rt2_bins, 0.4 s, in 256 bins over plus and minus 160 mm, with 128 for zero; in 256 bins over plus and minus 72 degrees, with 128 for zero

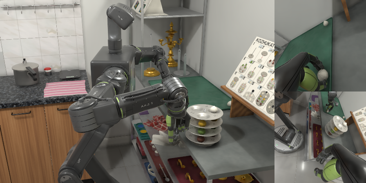R 278 -379 223, -7 -22 -97, 26 94 -23, 18, tips 15 31 124, 23 63 126, 6 63 125, -10 40 66, -21 39 60. L 357 290 27, 1 3 -100, -67 -74 -2, 31, tips 15 -22 124, 24 -66 125, 7 -71 125, -10 -40 66, -21 -39 60. Base. Camera 238 -1361 800, -8 92 -37, 100 8 -1

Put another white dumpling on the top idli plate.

0 128 128 128 128 128 128 209 128 128 128 128 128 128 128 128 128 128 128 128 128 128 128 128 128 127 128 128 128 222 128 124 127 128 132 128 127 131 127 128 128 124 129 128 126 128 128 128
